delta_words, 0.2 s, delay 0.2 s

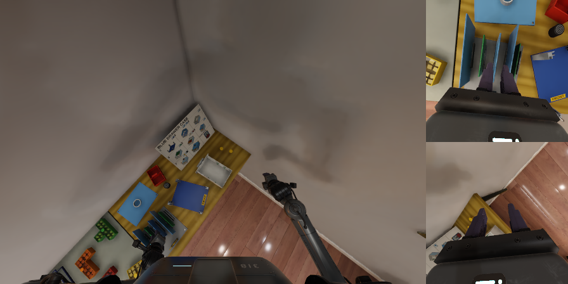R 311 847 99, 9 93 36, 26 33 -91, 48. L -311 906 -190, -33 91 26, 63 0 78, 20. Base. Head 0 69. Camera 1845, 0 93 36, 100 0 0

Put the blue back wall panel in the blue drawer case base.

R away 1 tipaway 0 L left 8 down 14 away 1 ccw 1 B500500500
